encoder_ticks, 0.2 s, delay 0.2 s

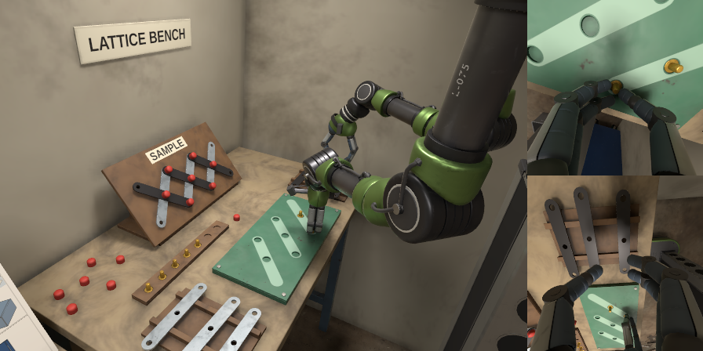R joints 34 -17 111 25 -62 139, 371 -370 118, -1 0 -100, -100 -2 1, 34, tips 0 -26 145, 12 25 146, -12 25 146. L joints -45 -3 82 25 -45 141, 341 -92 22, -1 0 -100, 31 -95 0, 7, tips 0 13 145, 12 -14 147, -12 -7 144. Torso joints 816. Base. Camera 119 702 613, 39 -79 -47, -88 -46 5
2437,1850,3315,2328,1339,3632,34,0,-26,145,12,25,146,-12,25,146,1531,2008,2984,2329,1536,3654,7,0,13,145,12,-14,147,-12,-7,144,816,0,0,2048

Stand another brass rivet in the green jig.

2436,1850,3315,2328,1338,3632,34,0,-26,145,12,25,146,-12,25,146,1609,2003,3037,2352,1467,3598,14,0,17,145,12,-16,146,-12,-14,146,816,0,0,2048
